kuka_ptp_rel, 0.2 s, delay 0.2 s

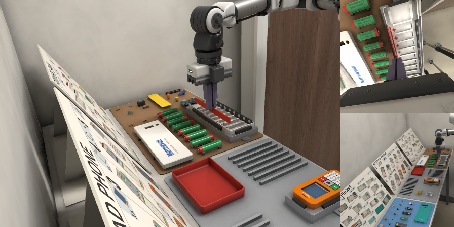R joints 92 96 -91 127 -86 86 -79, 577 -181 73, 0 0 -100, -91 -42 0, 2. Torso joints 610. Base. Camera 670 556 405, 3 -90 -43, -99 2 -10

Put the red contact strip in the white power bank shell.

PTP_REL {A1 -0.73, A2 -0.15, A3 -0.96, A4 -0.05, A5 -0.88, A6 -0.18, A7 0.67}
GRIP(0.0)
